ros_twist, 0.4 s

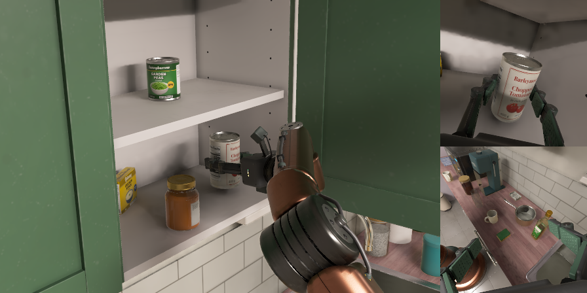R 527 -340 1392, 36 69 -63, 93 -27 24, 138. L 815 54 1609, 99 -4 -15, -4 -100 0, 68. Camera -162 792 2026, 77 -57 -30, -60 -80 -2

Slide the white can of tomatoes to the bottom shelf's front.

right_twist: {linear: {x: 0.000, y: 0.000, z: 0.000}, angular: {x: 0.00, y: 0.00, z: 0.00}}
right_gripper: {position: 0.138}
left_twist: {linear: {x: -0.097, y: -0.002, z: -0.014}, angular: {x: 0.02, y: -0.01, z: 0.01}}
left_gripper: {position: 0.053}
